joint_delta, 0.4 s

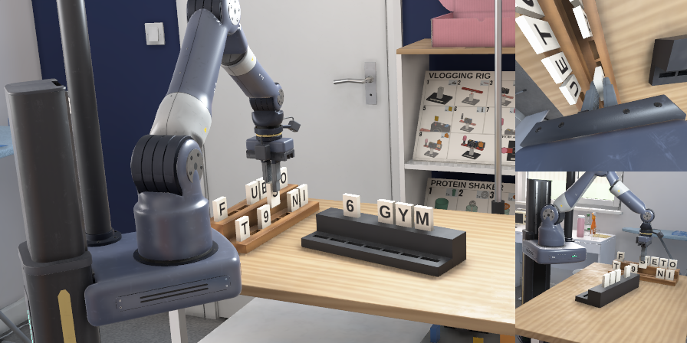R joints -47 49 77 0 54 10, 407 373 914, 0 0 -100, 60 -80 0, 11. Torso joints 544. Base. Camera -296 -1511 1472, 32 91 -25, 93 -35 -7

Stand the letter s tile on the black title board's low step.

R560408521500570559489 B500500500
